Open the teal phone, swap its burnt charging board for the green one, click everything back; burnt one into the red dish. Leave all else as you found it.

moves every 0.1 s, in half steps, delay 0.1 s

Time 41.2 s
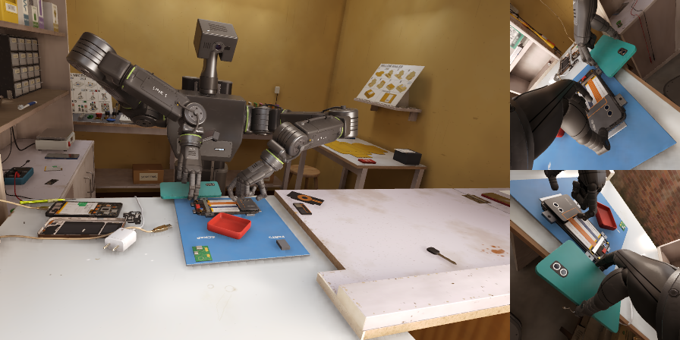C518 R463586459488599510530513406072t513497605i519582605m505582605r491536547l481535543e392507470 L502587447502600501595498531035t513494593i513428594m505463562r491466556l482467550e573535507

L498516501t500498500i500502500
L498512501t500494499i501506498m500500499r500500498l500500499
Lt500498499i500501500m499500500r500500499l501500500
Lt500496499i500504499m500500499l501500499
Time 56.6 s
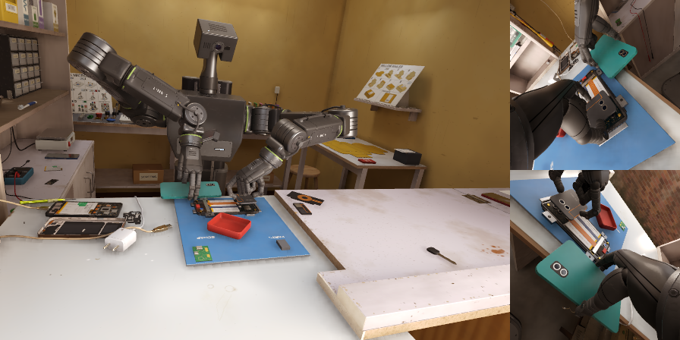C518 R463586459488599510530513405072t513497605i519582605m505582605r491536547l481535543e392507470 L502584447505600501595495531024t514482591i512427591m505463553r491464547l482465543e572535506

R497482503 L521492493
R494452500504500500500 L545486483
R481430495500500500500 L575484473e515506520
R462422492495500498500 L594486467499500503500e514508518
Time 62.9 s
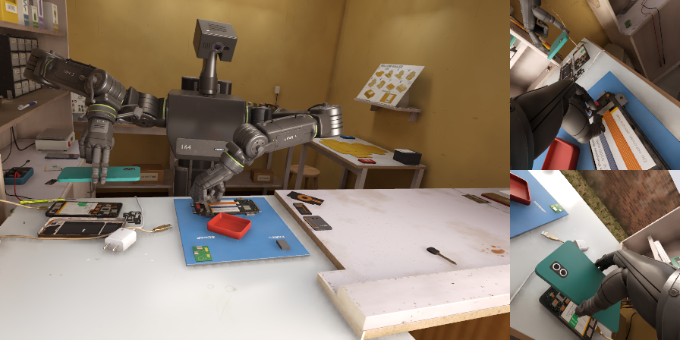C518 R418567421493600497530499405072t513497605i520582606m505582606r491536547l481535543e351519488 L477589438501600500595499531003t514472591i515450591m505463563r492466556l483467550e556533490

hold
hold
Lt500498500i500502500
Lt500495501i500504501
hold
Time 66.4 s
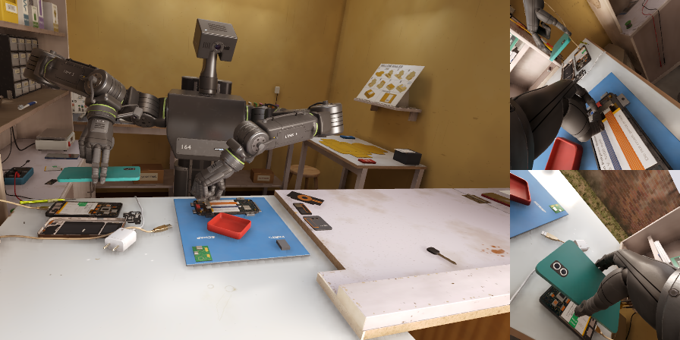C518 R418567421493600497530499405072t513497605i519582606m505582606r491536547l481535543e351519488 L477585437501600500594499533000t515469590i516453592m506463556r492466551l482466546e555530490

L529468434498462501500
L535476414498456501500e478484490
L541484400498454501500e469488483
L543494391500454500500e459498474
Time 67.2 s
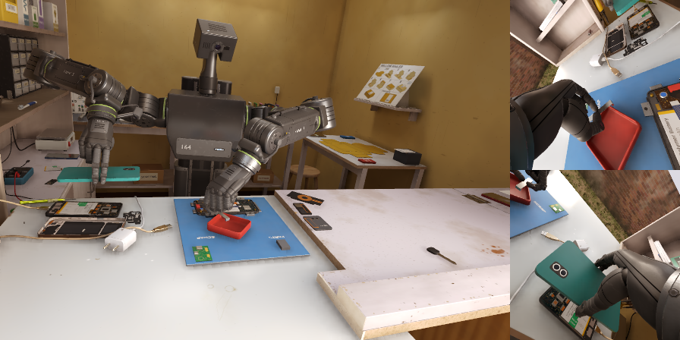C518 R418567421492600497530499405072t512497605i520582606m505582606r491536547l481535543e351519488 L489581406500600502568498573000t515469590i516453592m506463556r492466551l482466546e544529484

L532534421497454499500
L522540445497464499500
L516540465497476499500
L508532484
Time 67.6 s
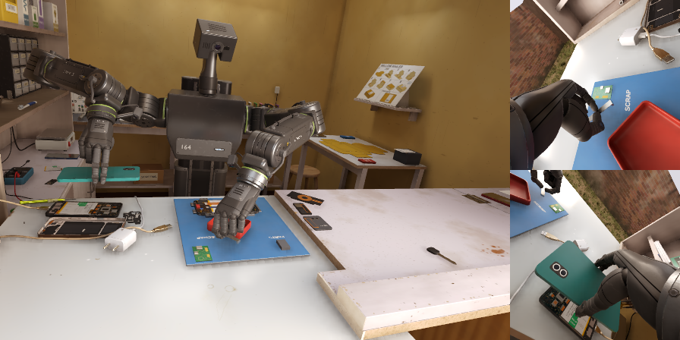C518 R418567421492600497530499405072t512497605i520582606m505582606r491536547l481535543e351519488 L494586393500600502549498587000t515469590i516453592m506463556r492466551l482466546e537533479

L504520494
Rt502534499i498481501 L503510501
Lt500496498i500504498
Lt500499499i500501499
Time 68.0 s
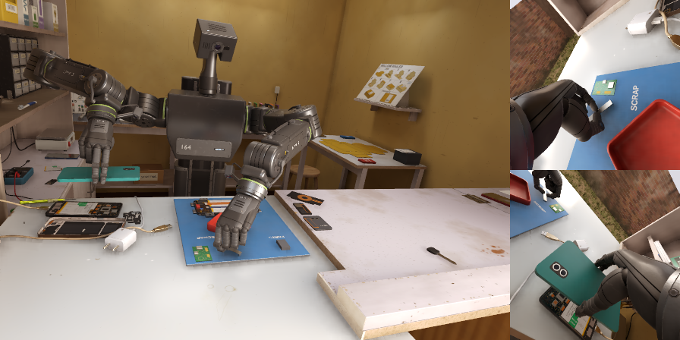C518 R418567421493600497530499405072t512497605i520582606m505582606r491536547l481535543e351519488 L494590392500600501546499589000t515469590i516453592m506463556r492466551l482466546e537535479

Lt500501500i500499500
Lt500502500i500498500
Lt500503500i500497500
Lt500503500i500497500
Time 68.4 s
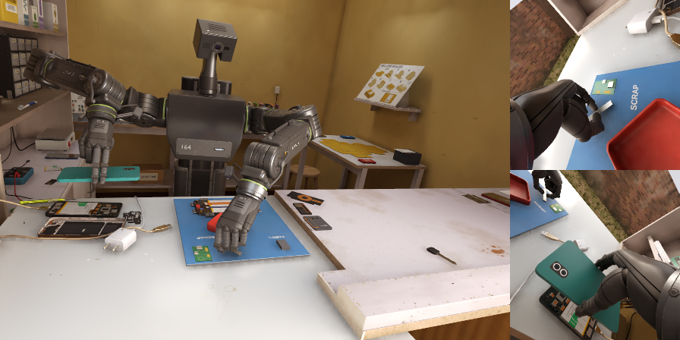C518 R418567421493600497530499405072t512497605i519582606m505582606r491536547l481535543e351519488 L494590392501600501546499589000t514470590i516452592m506463556r492466551l482466546e537535479

Lt500504500i500496500
Lt500502500m500500502r500500502l500500501
Li499498500m500500504r500501502
Rt503534499 Lm500500505r500501503l500500502
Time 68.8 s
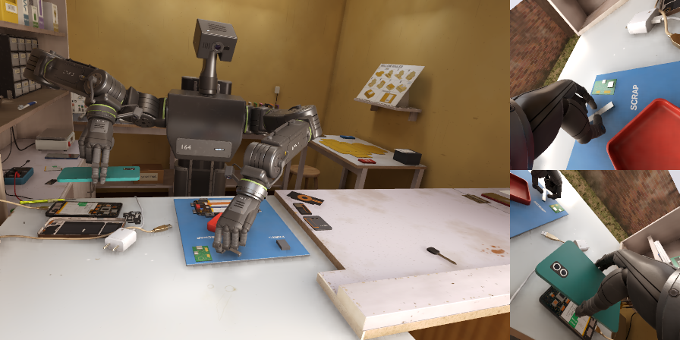C518 R418567421493600497530499405072t512497605i519582606m505582606r491536547l481535543e351519488 L494590392501600501546499589005t514474590i516448592m506463557r492466551l482466546e537535479

Lr500500502
Lr500500502
Lm500500501l500500501
Lr500500502l500500501
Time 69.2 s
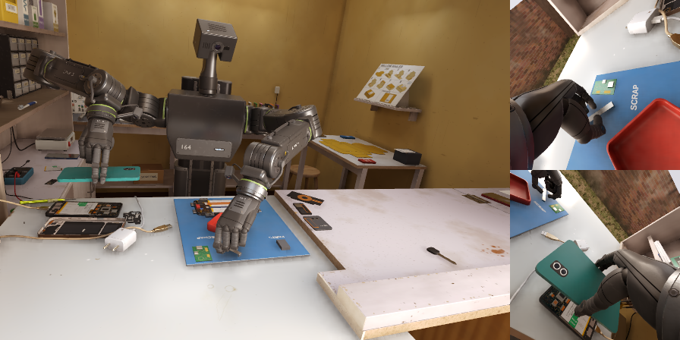C518 R418567421493600497530499405072t514497605i519582606m505582606r491536547l481535543e351519488 L494590392501600501546499589006t514474590i515448592m506463562r492466555l482466549e537535479

Ll500500501
Ll500501502
hold
L502496504
Rt501535499 L502490504
L502480510500496500500
L501470523500490500500
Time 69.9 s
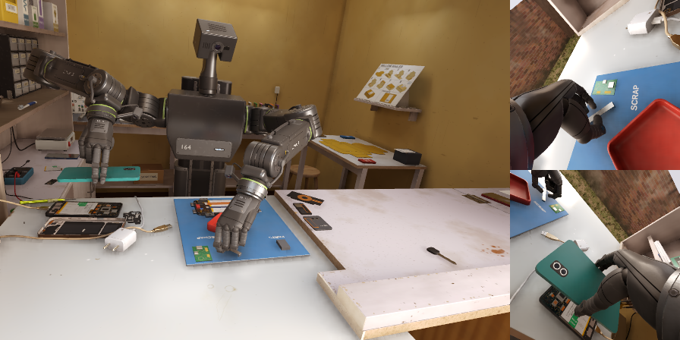C518 R418567421493600497530499405072t513497605i519582606m505582606r491536547l481535543e351519488 L494589392501600501545499589006t514474590i515448592m506463562r492466556l482467550e537534479

L503466544501480502500i500502499e523442525
L506468565499468503500t501497499i501504498m500500499r500500499l501500499e533424538
L510476587499460503500t500499500i500501499m500500501l501500500e541422546
Rt500535499 L511482604501458502500t500497499i500503499m499500500l500500499e547436550
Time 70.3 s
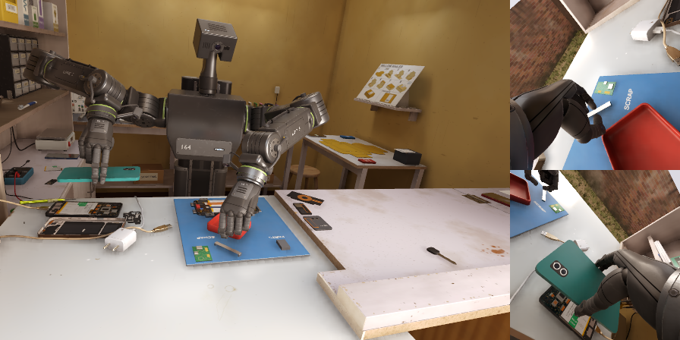C518 R418567421493600497530499405072t513497605i519582606m505582606r491536547l481535543e351519488 L495584401500600500531500595003t515472590i515450591m506463562r492466555l482467550e542522485

L511486613502456504500t501495498i501504498m500500498r500500498l500500498e550448553
L511490619502456504500t501494498i501506498r500500497e546456552
L512494621501456502500t500501501i500498501m500500501r500500501l500500501e548474547
L512498621501456502500i499496502m500500502
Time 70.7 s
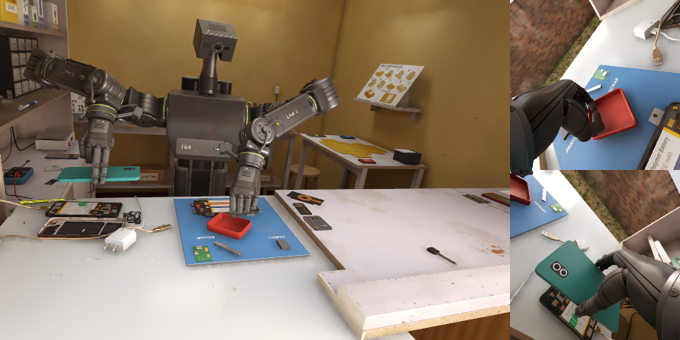C518 R418567421493600497530499405072t512497605i519582606m505582606r491536547l481535543e351519488 L497582420498600500506500600000t515468589i516454590m505463560r492466553l482467548e551514494

L511502613501456502500r500500502
L509506603501456502500
L508510586501458502500
L507514569501464502500
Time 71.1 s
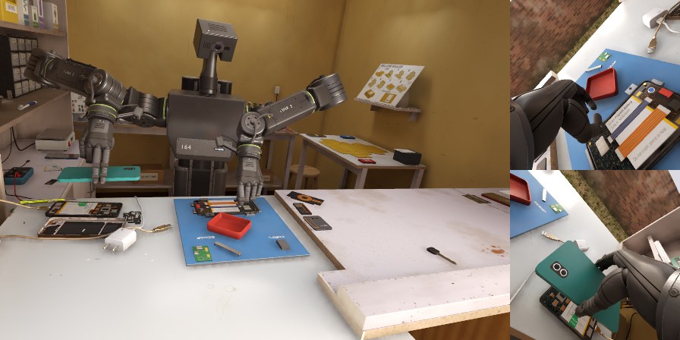C518 R418567421493600497530499405072t512497605i519582606m505582606r491536547l481535543e351519488 L498583437496600499481501598003t515472590i515449591m505463562r492466555l482467550e555512499

L505514548500474500500
L503510527502484499500
hold
hold
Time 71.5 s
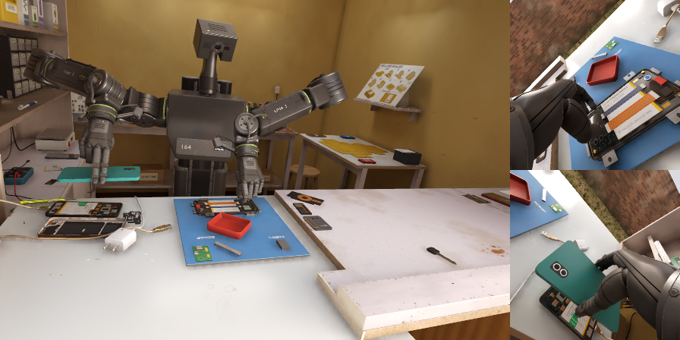C518 R418567421493600497530499405072t512497605i519582606m505582606r491536547l481535543e352519488 L499585443496600498469500595003t515472590i515449591m505463562r492466555l482467550e555511499

hold
hold
L501510502
L501520502
L501524502
